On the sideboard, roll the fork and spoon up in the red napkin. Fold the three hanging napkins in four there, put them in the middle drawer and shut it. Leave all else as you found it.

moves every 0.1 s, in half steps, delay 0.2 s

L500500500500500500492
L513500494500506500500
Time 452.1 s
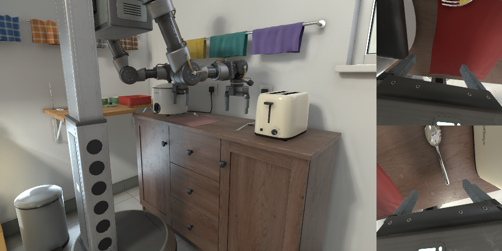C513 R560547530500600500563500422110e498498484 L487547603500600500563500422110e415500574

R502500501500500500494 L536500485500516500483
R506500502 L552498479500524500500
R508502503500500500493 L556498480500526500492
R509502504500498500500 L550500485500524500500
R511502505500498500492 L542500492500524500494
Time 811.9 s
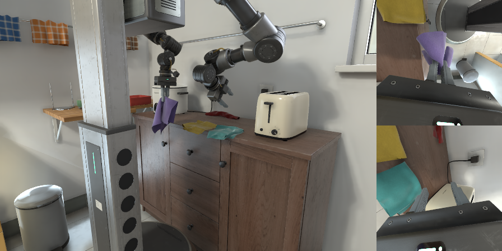C513 R549531519559557557541418540056e574474461 L468535551495600495416493447010e451440606

L500500500
hold
hold
hold
hold
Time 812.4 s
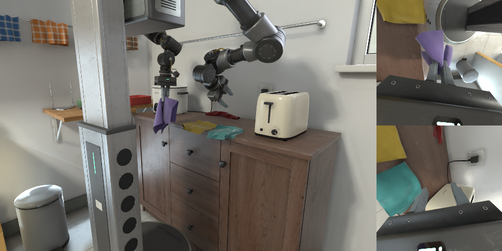C513 R549531519559558557541418540056e574474461 L469535551495600495416493446010e451440606

hold
hold
hold
hold
hold
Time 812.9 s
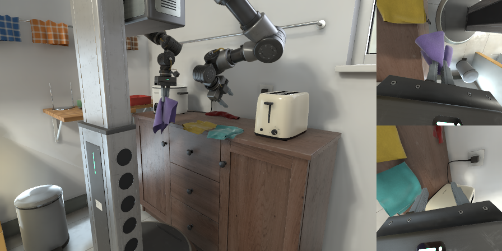C513 R549531519559558557541418540056e574474461 L469535551495600495416493446010e451440606

hold
hold
hold
hold
hold
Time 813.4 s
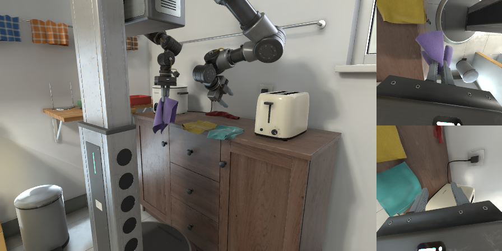C513 R549531519559558557541418540056e574474461 L469535551495600495416493446010e451440606

hold
hold
hold
hold
hold
hold
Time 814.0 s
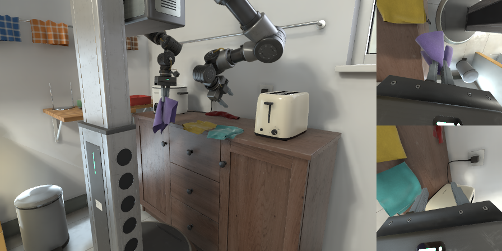C513 R549531519559558557541418540056e574474461 L469535551495600495416493446010e451440606

L506480499500506500500
L513462499499510497500
L519456500499512497500
L521458502499512497500
L523460501499512497500
L525464502498512496500
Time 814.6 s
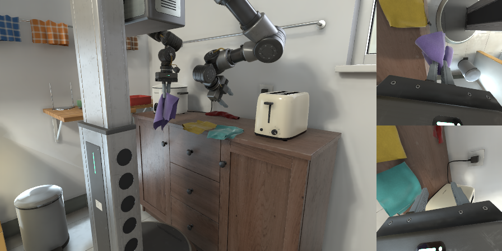C513 R549531519559557557541418540056e574474461 L471529551496600495413494452010e453435607

L527468503498512496500
L528472504499510497500
L531474504498510499500
L536476504497512498500
L538478504495514497500
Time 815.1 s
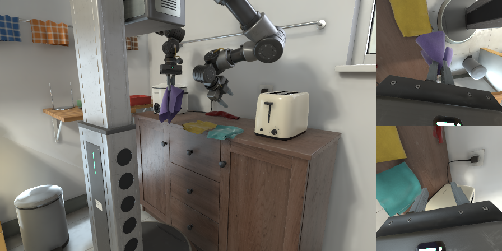C513 R549531519559557557541418540056e574474461 L478520552499600494408496461010e456427607

L542480506497512498500
L543480507497512498500
L548480508498512496500
L552482508496512495500
L554484509497512498500e515482491
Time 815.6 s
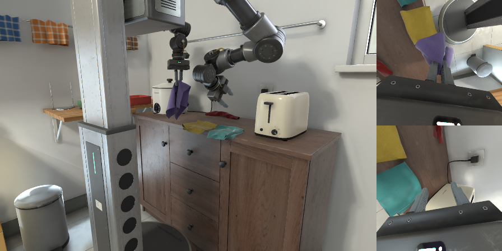C513 R549531519559558557541418540056e574474461 L488514553499600491404497472010e458422606

L556488510497512498500e520480487
L559490513498512496500
L562492515498512496500
L559492513497512498500
L537496505
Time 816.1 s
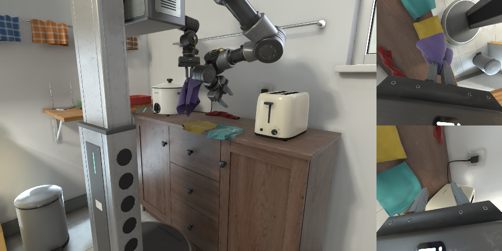C513 R549531519559558557541418540056e574474461 L503510556501599488401499484010e463417604

L513498502
L500500500
hold
hold
hold
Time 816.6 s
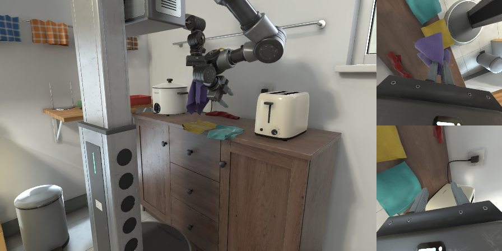C513 R549531519559558557541418540056e574474461 L512509557501599486401500489010e466416601

hold
R501502498499500502500
R503506499497502505500
R506512499493504510500
R507516500489506517500e516484498
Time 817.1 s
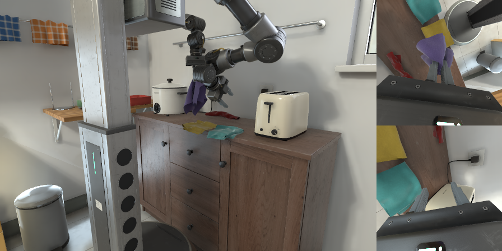C513 R549531519558558557542419540056e574474461 L511509557501599486401500489010e466416601

R507518500487506523500e522474500
R503518502487506527500e524470499
R497518505486506532500e526470493
R489512509486504539500e529468493
R482502517490500544500
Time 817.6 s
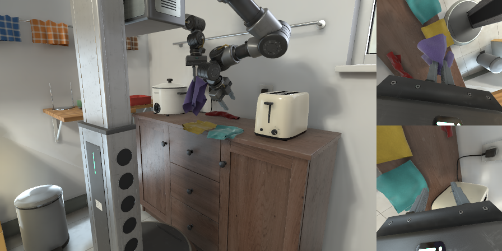C513 R550535519550572548556431545056e578469461 L511509557501599486401500489010e466416601

R475492524492498545500
R469480532495494547500e528458490
R464466536500492550500e529454485
R459450540506488549500e527454484
R458438542508484546500e524458485
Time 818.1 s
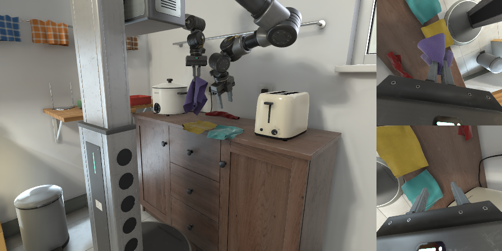C513 R545535524518590541577462550056e585459459 L511509557501599486401500489010e466416601

R458428542511482545500e521460483
R460422538513482542500e519462482
R466422533515482536500e515466484
R472426527516482530500e513472484
R477432521514484526500e512476486
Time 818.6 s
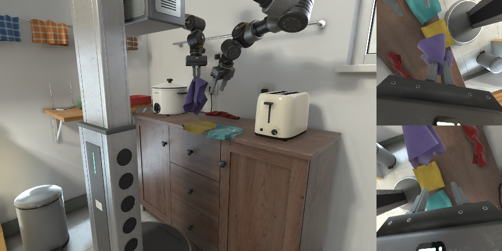C513 R534519535475585546580491560056e591448455 L511509557501599486401500489010e466416601

R482444512511488519500e508482488
R487460508508490513500e506488492
R494478506504494508500e503492495
R498492503502498504500
hold
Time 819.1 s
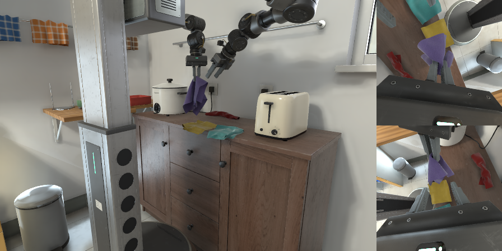C513 R529503540452572550572499569056e594442452 L511509557501599486401500489010e466416601

R498500499
hold
hold
R496504502507500507497 L502484501498510499500
R492506504514498514494 L503470502498520499500
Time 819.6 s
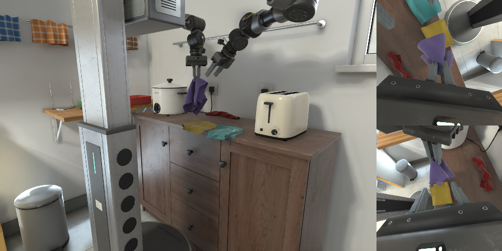C513 R528501540451571551572500570056e594442452 L511509557501599486401500489010e466416601

R489506505517498518500 L503466502500524500500
R491506503518500519500 L502468501500524500500
R492508504519500518500 L502468501500524500500
R491506506518498517495 L502470504500522500500
R490506508517498518500 L502470504500522500500
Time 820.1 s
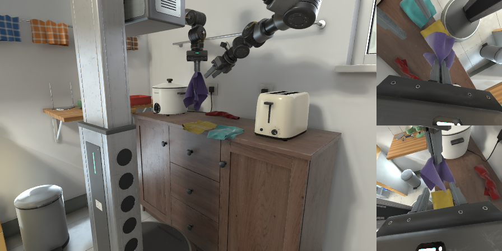C513 R526503541441556558571501570050e592448446 L512502558499599486400500507003e466411601

R489508505518500519497 L502470504500524500500
R489508505519500518500 L501470503502524501500
R489506505518498517500 L502468501502524501500
R489506505517498518500 L502470501500522500500
R489506505517500518495 L502470504500522500500
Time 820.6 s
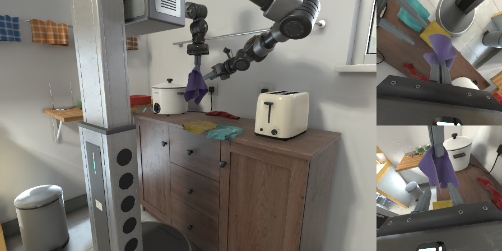C513 R523505543432533565569500572042e587458440 L513493559496599487405500531003e468402599

R489508505517500518500 L502470504500524500500
R489506505518498519497 L502468504500524500500
R489506505518498519500 L503468502500522500500e502466489
R491508506518500517500 L503468502500522500500e502466489
R489508505518500517500 L502470504500524500500e502470489
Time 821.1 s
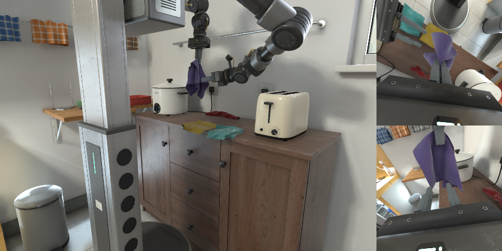C513 R521507544428513568568501573034e582465440 L513485560494599488413500549003e468396597

R489506505516500515500 L501472503500522500500
R492504504509500511500 L501484503500512500500
R497502501504500505497 L500494500
hold
hold
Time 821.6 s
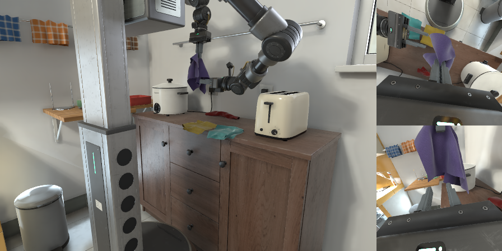C513 R519508545427495568568500573034e576473442 L514479560492599489422500562003e469389595

hold
hold
hold
hold
hold
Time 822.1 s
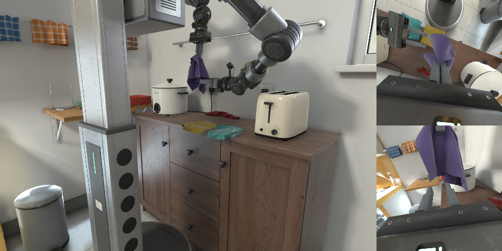C513 R519508545427494568568500573031e576474442 L514479560492599489422500562003e469389595

hold
hold
hold
L500500500500502500500
hold
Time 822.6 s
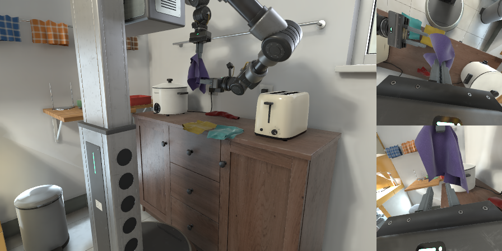C513 R519508545427495568568500573031e576474442 L514479560492599489422500562003e469389595

hold
hold
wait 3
R506496494500500500503
R512494489
R516492487
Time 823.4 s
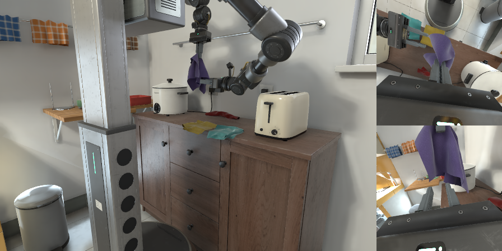C513 R519508545427495568568500573031e576474442 L514479560492599489422500563003e469389595

R517492485
R517494485
R514494486
hold
R502498497
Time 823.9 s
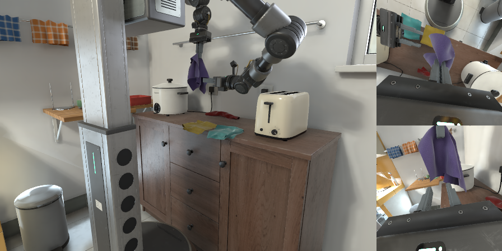C513 R523507542427495568568500573034e578471438 L514479560492599489422500563003e469389595

hold
hold
R492494494500508500503
R482488488502516501500e492504468
R478486486503520502500
R481486490503520502500
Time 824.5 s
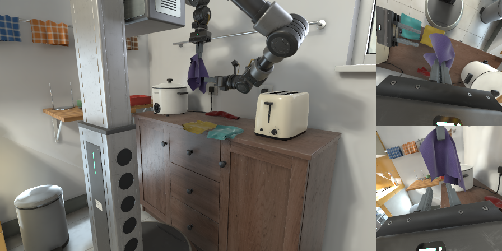C513 R523505540430494571571500570038e577471434 L514479560492599489422500563003e469389595

R486490496502520501500
R488492499501520503500 L499500502
R488494507
R487494513502504501500
R484494521
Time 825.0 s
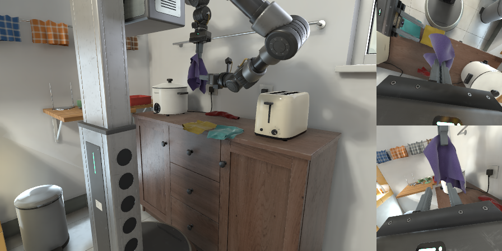C513 R519503538442492581582500558037e574474427 L514479560492599489422500563003e469389595

R481496526
R476496532
R475498531
R484498521
hold
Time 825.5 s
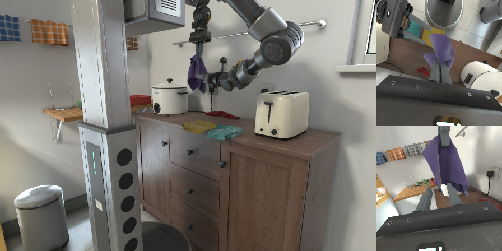C513 R514501544444491582583500557037e571477431 L514479560492599489422500563003e469388595

hold
hold
hold
hold
R493500503500500500487
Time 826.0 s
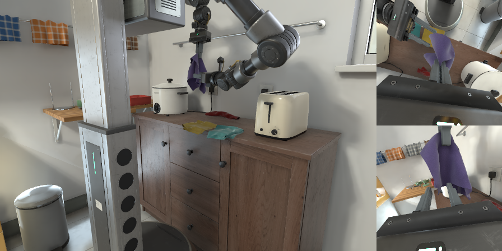C513 R512501546444491582583500556037e570479434 L514479560492599489422500563003e469388595

R488498507500500500475
R490498508
R494498506
hold
hold
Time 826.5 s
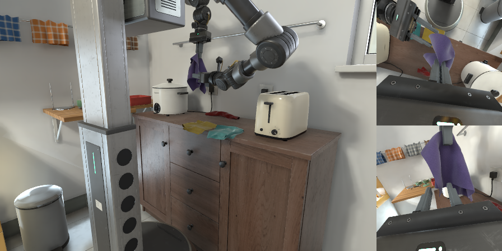C513 R511501548444491582583500556037e570479435 L514479560492599489422500563003e469388595

R500500500500500500472
hold
hold
hold
hold
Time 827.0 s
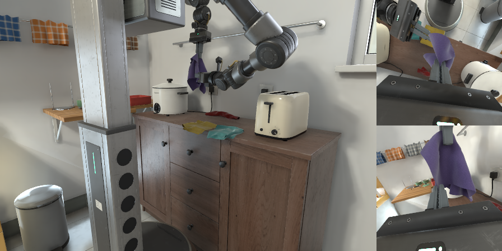C513 R511501548444491582583500556002e570480435 L514479560492599489422500563003e469388595

hold
hold
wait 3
R514480500492500494500 L507490504500494500500
R529460503485500490500 L514480512500488500500
R535450502482500488500 L519476515500486500500
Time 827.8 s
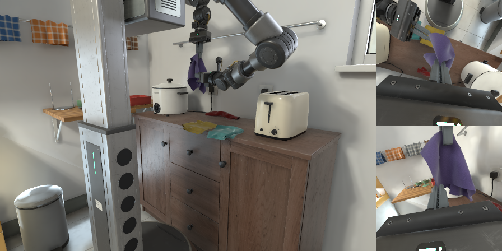C513 R512499548444494583583500556002e571478435 L514478561492599489421500562003e469388595

R535454502483500486500 L518478512500486500500
R534454503483500486500e546442504 L517482511500486500500
R534454506482500488500e545440508 L516484513500486500500e500482493
R533458505483500489500e539442509 L514486514500486500500e499478490
R533458505483500489500e534442510 L516488513500486500500e501482491
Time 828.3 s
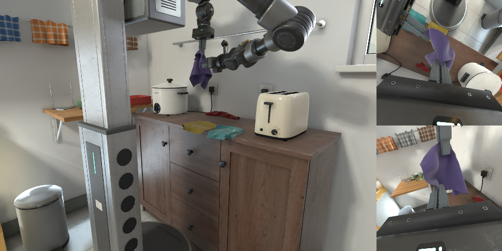C513 R520488549444512582583500556002e581466434 L519473564493599488414500552003e469386594

R533460505482500488500e532442514 L517492511500486500500e502492494
R532460507483498486500 L517494511501486498500
R532462509483498482500 L516500513501484498500
R531460511487498477500 L516502513500484500500
R531460511488498475500 L516506513500482500500
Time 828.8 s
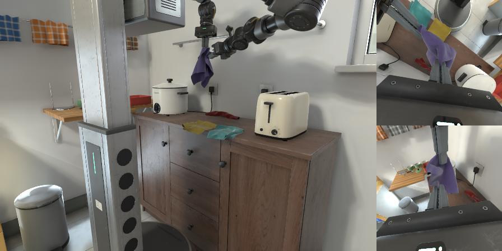C513 R529477550447531579583499556002e590451437 L523471567495599488408500540003e469383592

R534460510489498473500 L516508513500482500500
R534462510487498472500 L516510513500482500500
R531464511486500474500 L516510513500482500500
R530466513488500475500 L514508512501480498500
R528468512489498473500 L511508509501480498500
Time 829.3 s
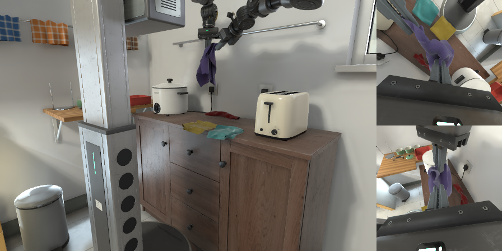C513 R539466553457554573580485558002e597432447 L528473571497599486403500522003e471386592

R521474509489498473500 L507506507500482500500
R520478506487500472500 L505504503500482500511
R517484504489500473500 L501502503500484500500
R512486503493500474500 L495500504500484500524
R509488504494500472500 L493496503500484500500
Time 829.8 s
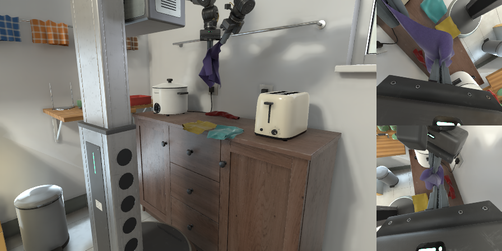C513 R545460555470569566575474561002e598420456 L530474572500599486400501507004e471389592

R508490503494500472500 L492492502500484500515
R506494502493500474500 L489490502500486500500
R503496502494500477500 L489488502500486500500
R502498501495500485500 L492492502500490500500
hold
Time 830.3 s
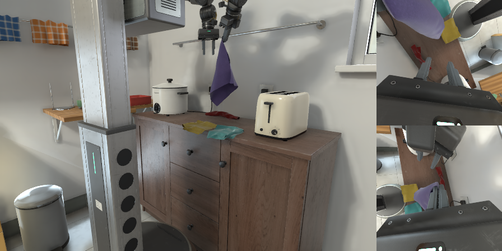C513 R547457556487577562567460563002e596409466 L528473573502599486400501492040e469389595

hold
R501500498501500498500
hold
hold
hold
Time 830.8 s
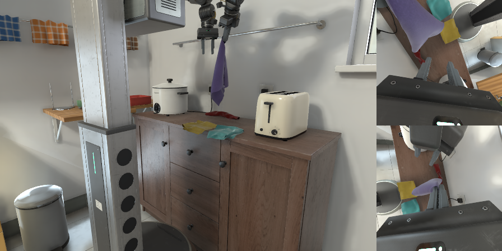C513 R548457556491578561565457563002e595407470 L528472573502599486401500489040e467389596

hold
L500498500
hold
hold
hold
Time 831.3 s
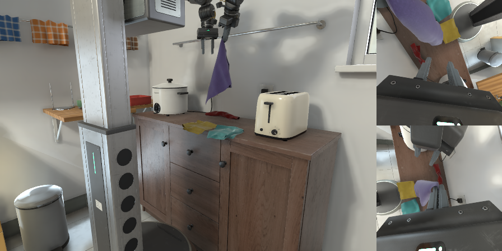C513 R548457556491578561565457563002e595407470 L527472573502599486401501489040e467389596

hold
hold
hold
hold
hold
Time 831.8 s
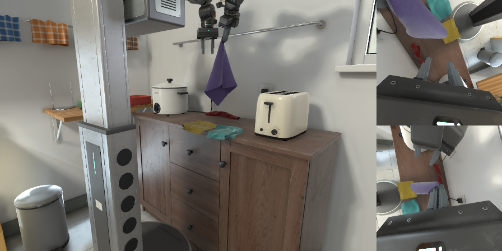C513 R547457556491578561565457563002e595407470 L527472573502599486401501489040e467388596

hold
hold
hold
hold
hold
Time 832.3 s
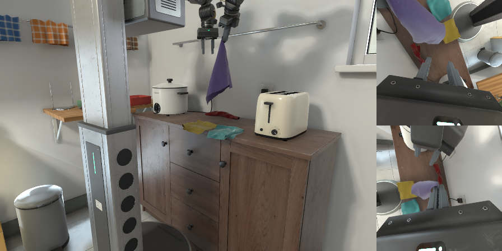C513 R548457556491578561565457563002e595407470 L527472573502599486401500489040e467388596

hold
hold
hold
hold
hold
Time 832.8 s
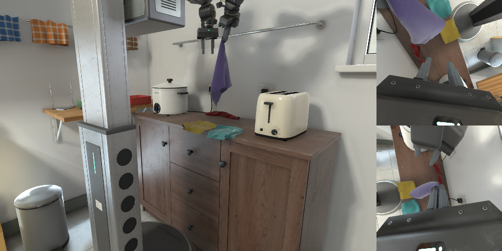C513 R548457556491578561565457563002e595407470 L527472573502599486401500489040e467388596

hold
hold
hold
hold
hold
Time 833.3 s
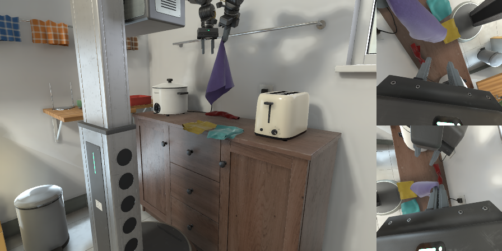C513 R548457556491578561565457563002e595407470 L527472573502599486401500489040e467388596

hold
hold
hold
hold
hold
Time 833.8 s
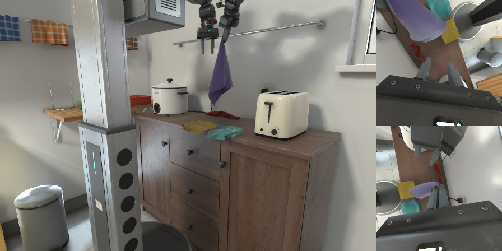C513 R548457556491578561565457563002e595407470 L527472573502599486401500489040e467388596

hold
hold
hold
hold
hold
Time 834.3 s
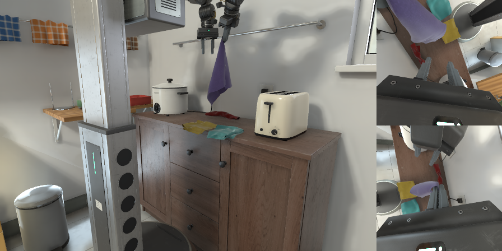C513 R548457556491578561565457563002e595407470 L527472573502599486401500489040e467388596

hold
hold
hold
hold
hold
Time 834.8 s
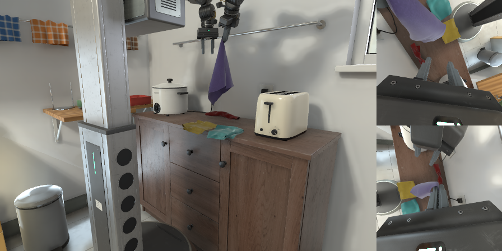C513 R548457556491578561565457563002e595407470 L527472573502599486401500489040e467388596

hold
hold
hold
hold
hold
